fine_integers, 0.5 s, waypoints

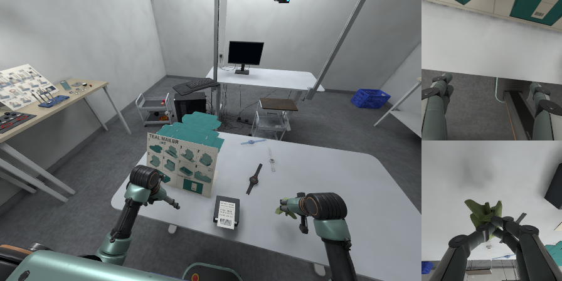R 418 -280 163, 34 0 -94, 0 100 0, 0, tips 0 -2 145, 12 7 145, -12 7 148. L 353 275 134, 0 0 -100, 0 -100 0, 126, tips 0 75 145, 12 -74 147, -12 -74 147. Base. Head 9 44. Camera 133 12 792, 71 11 -70, 16 -99 0
41770,-27968,16312,51,27931,27,0,0,-203,14525,1151,661,14485,-1151,719,14756,35269,27489,13401,31407,0,-25,12610,0,7515,14544,1152,-7409,14652,-1151,-7409,14652,0,0,0,1580,7706

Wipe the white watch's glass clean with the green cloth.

41798,-27855,16338,43,27922,31,0,0,2976,12144,1152,-1567,13256,-1151,-2211,12998,35289,27601,13350,31405,0,-36,12610,0,7515,14544,1151,-7410,14652,-1152,-7410,14652,-4081,-12390,589,1580,7706
